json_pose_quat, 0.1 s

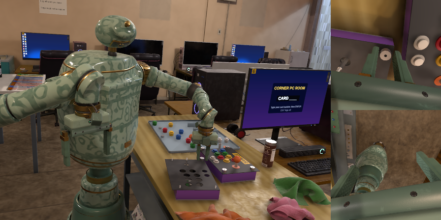R 274 -436 1111, 0 1 -100, -40 -92 -1, 110. L 450 163 907, 0 -1 -100, 90 44 0, 27. Base. Camera 742 -1028 1463, -37 89 -27, 91 40 7
{"right": {"position": [0.274, -0.436, 1.111], "rotation": [0.005, -0.979, 0.202, -0.001], "gripper": 0.110}, "left": {"position": [0.450, 0.163, 0.907], "rotation": [0.002, 0.530, 0.848, -0.002], "gripper": 0.027}, "base": [0.000, 0.000, 0.000]}

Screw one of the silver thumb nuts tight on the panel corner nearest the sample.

{"left": {"position": [0.451, 0.163, 0.907], "rotation": [-0.002, 0.317, 0.948, -0.002]}}
